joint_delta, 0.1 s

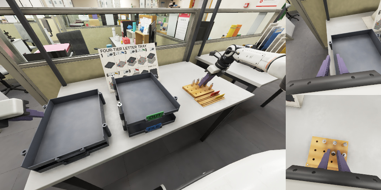R joints 101 66 -114 45 -69 68 -26, 542 -644 52, 31 1 -95, 3 -100 0, 28. L joints 123 63 -123 118 -111 61 62, 543 300 125, 58 2 -81, 3 -100 0, 28. Torso joints 260. Base. Head -21 41. Camera 149 -30 457, 70 -27 -66, -36 -93 0

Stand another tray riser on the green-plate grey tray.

R484500502500505485498500 B500500500 E499500
